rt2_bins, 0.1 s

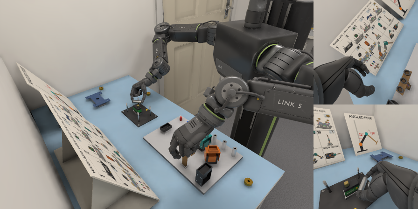R 520 -117 40, 30 56 -77, 88 -48 0, 20, tips 13 16 105, 12 61 105, 5 37 55, -8 34 50, -18 34 45. L 474 338 153, 0 1 -100, -100 1 0, 33, tips 13 -16 104, 20 -62 105, 6 -62 106, -8 -34 55, -18 -33 50. Base. Camera 634 656 557, -21 -79 -57, -96 29 -4

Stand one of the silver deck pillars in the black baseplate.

0 130 121 140 130 128 124 239 128 128 128 128 128 128 128 128 128 128 128 128 128 128 128 128 128 128 128 128 128 152 128 128 128 128 128 128 128 128 128 128 128 128 128 128 128 128 128 128
